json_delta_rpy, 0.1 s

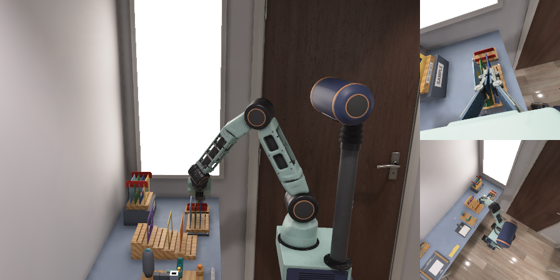R 425 -295 136, 5 -71 -70, -100 -8 0, 1. Base. Camera 259 1279 850, 8 -96 -27, -100 -8 1

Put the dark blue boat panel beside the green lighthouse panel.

{"arm": {"position": {"x": 0.1, "y": 1.8, "z": -1.1}, "rotation": {"roll": -0.5, "pitch": 0.0, "yaw": 0.0}, "grip": 0.00}}
